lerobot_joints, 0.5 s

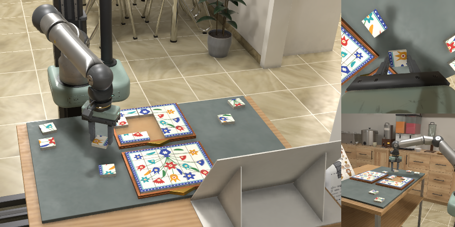R joints 30 50 54 72 -40 77 55, 659 -16 65, 0 -1 -100, -54 -84 0, 48. Torso joints 361. Base. Camera 2056 -270 1069, -80 27 -54, 30 95 5
{"j1.pos": 30.1, "j2.pos": 49.6, "j3.pos": 54.0, "j4.pos": 71.9, "j5.pos": -39.6, "j6.pos": 77.2, "j7.pos": 54.7, "grip.pos": 44, "t1.pos": 360.5, "forward.pos": 0.0, "left.pos": 0.0, "turn_left.pos": 0.0}

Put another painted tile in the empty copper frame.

{"j1.pos": 13.6, "j2.pos": 45.0, "j3.pos": 45.5, "j4.pos": 75.3, "j5.pos": -32.1, "j6.pos": 72.8, "j7.pos": 110.2, "grip.pos": 35, "t1.pos": 360.4, "forward.pos": 0.0, "left.pos": 0.0, "turn_left.pos": 0.0}
